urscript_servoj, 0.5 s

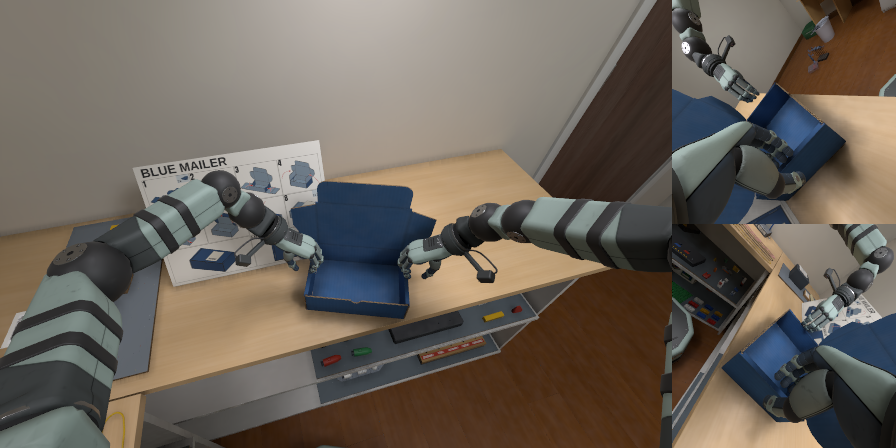R joints 110 28 33 85 5 -36 -102, 519 -132 920, 0 0 -100, 3 100 0, 22, tips 13 22 104, 17 57 106, 3 57 105, -11 57 102. L joints 75 36 102 73 66 -18 -142, 521 126 902, 1 -2 -100, -3 100 -2, 23, tips 12 -22 105, 17 -56 105, 3 -58 105, -11 -57 102. Torso joints 781. Base. Head 6 49. Camera 128 8 1512, 66 7 -75, 11 -99 0
servoj([1.9284, 0.4950, 0.5813, 1.4849, 0.0923, -0.6266, -1.7821]) # right
rq_move(186) # right
set_thumb([0.013, 0.022, 0.104]) # right
set_index([0.017, 0.057, 0.106]) # right
set_middle([0.003, 0.057, 0.105]) # right
set_ring([-0.011, 0.057, 0.102]) # right
servoj([1.3005, 0.6251, 1.7826, 1.2739, 1.1453, -0.3067, -2.4744]) # left
rq_move(182) # left
set_thumb([0.012, -0.022, 0.105]) # left
set_index([0.017, -0.056, 0.105]) # left
set_middle([0.003, -0.058, 0.105]) # left
set_ring([-0.011, -0.057, 0.102]) # left
set_torso([0.781])
set_base([0.000, 0.000, 0.0000])
set_head([0.1053, 0.8467])

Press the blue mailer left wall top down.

servoj([1.9337, 0.4984, 0.5803, 1.4931, 0.0935, -0.6229, -1.7826]) # right
set_thumb([0.012, 0.022, 0.104]) # right
servoj([1.3201, 0.6260, 1.7748, 1.2879, 1.1648, -0.2996, -2.4486]) # left
rq_move(159) # left
set_middle([0.002, -0.072, 0.110]) # left
set_base([0.000, 0.000, -0.0002])
